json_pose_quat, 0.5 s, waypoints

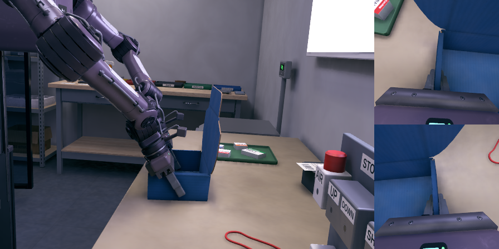R 472 -116 29, 53 1 -84, 2 -100 0, 9. L 464 129 23, 50 1 -86, 3 -100 1, 9. Base. Camera 439 -1073 408, 4 98 -20, 100 -3 6
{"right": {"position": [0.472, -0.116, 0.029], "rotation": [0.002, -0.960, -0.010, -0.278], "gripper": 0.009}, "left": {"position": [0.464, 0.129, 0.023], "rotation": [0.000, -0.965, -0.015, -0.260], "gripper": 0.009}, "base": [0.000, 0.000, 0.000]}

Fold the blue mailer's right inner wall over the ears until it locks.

{"right": {"position": [0.473, -0.119, 0.008], "rotation": [0.003, -0.961, -0.009, -0.275], "gripper": 0.007}, "left": {"position": [0.464, 0.131, 0.011], "rotation": [0.003, -0.961, -0.016, -0.276], "gripper": 0.000}}
